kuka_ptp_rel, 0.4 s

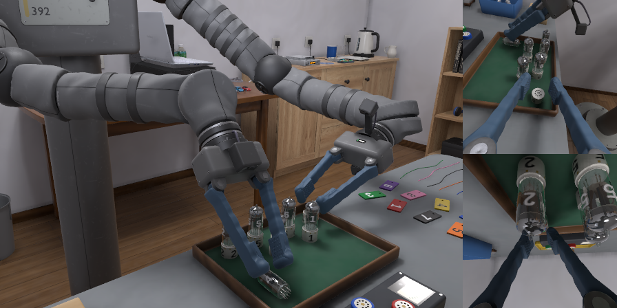R joints 53 -17 -58 48 20 -74 70, 713 162 49, 71 6 -70, -18 98 -9, 25. L joints 33 37 -13 53 139 -108 120, 590 323 51, 19 -89 -41, -98 -20 -1, 33. Camera 1081 -72 346, -85 41 -34, 43 90 1

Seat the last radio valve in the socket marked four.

R: PTP_REL {A1 -1.34, A2 1.89, A3 -0.09, A4 4.30, A5 1.72, A6 -0.83, A7 1.47}
